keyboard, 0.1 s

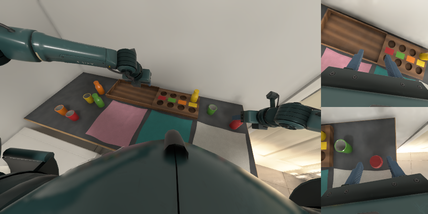R 395 438 276, 7 86 51, 99 -2 -12, 64. L -90 354 437, 8 84 53, 99 -1 -14, 58. Base. Head 6 52. Camera 530, 0 78 62, 100 0 0

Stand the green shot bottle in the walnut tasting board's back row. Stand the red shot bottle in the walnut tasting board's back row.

R> d1 f3 L> a19 f1 s2 q1
